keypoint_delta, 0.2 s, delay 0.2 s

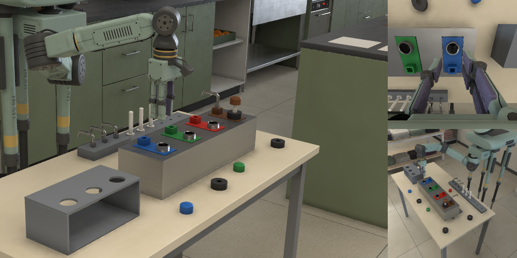R -58 523 1678, 0 100 0, -56 0 -83, 37. Base. Camera 753, 2 32 95, 100 -5 0

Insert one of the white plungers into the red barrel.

R500501500 B490489500
